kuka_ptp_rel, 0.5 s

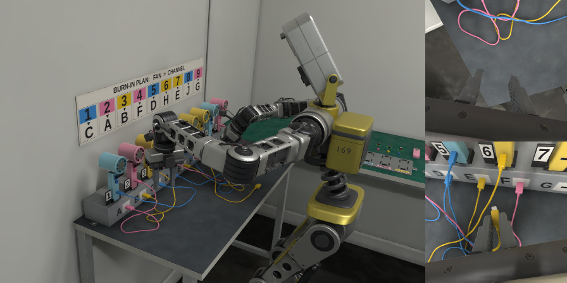R joints 66 32 -77 118 40 -79 59, 464 -29 115, 56 25 -79, 41 -91 -1, 11. L joints 100 81 -93 98 92 -96 -15, 396 450 182, 1 0 -100, -53 -85 -1, 42. Torso joints 391. Base. Camera -254 1376 808, 43 -82 -39, -87 -49 6

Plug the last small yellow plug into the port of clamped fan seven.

R: PTP_REL {A1 0.12, A2 4.07, A3 3.74, A4 -6.38, A5 -1.58, A6 -4.73, A7 7.87}
R: GRIP(0.2)
L: PTP_REL {A1 0.12, A2 -0.02, A3 0.08, A4 -0.03, A5 0.05, A6 -0.19, A7 0.00}
SET_torso({t1 -1.2})
